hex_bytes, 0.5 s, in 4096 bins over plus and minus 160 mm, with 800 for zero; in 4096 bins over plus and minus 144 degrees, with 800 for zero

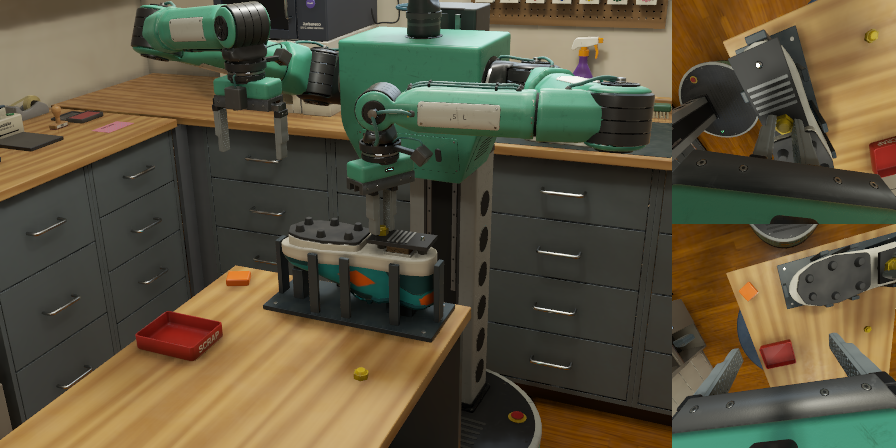R -160 390 1332, 0 100 0, 87 0 -49, 110. L 59 522 1281, 0 100 -1, -82 -1 -57, 21. Base. Camera 1547, -1 37 93, 100 4 0

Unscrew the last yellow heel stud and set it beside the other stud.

8008008008008008000008027FF7FE7FE802485FFF800800800
